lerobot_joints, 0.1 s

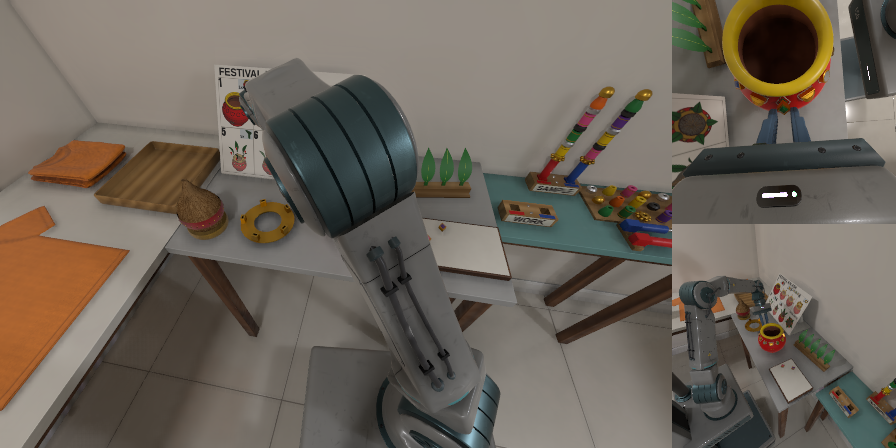R joints -61 26 -33 92 -8 82 128, 461 215 123, -5 -45 -89, -99 11 0, 18. Torso joints 311. Base. Camera 0 155 557, 64 4 -77, 6 -100 0
{"j1.pos": -61.4, "j2.pos": 26.4, "j3.pos": -32.9, "j4.pos": 91.5, "j5.pos": -7.7, "j6.pos": 82.1, "j7.pos": 127.9, "grip.pos": 17, "t1.pos": 310.8, "forward.pos": 0.0, "left.pos": 0.0, "turn_left.pos": 0.0}

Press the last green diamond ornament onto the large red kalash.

{"j1.pos": -61.1, "j2.pos": 26.0, "j3.pos": -33.0, "j4.pos": 93.5, "j5.pos": -8.0, "j6.pos": 80.2, "j7.pos": 127.8, "grip.pos": 15, "t1.pos": 310.8, "forward.pos": 0.1, "left.pos": 0.0, "turn_left.pos": 0.0}
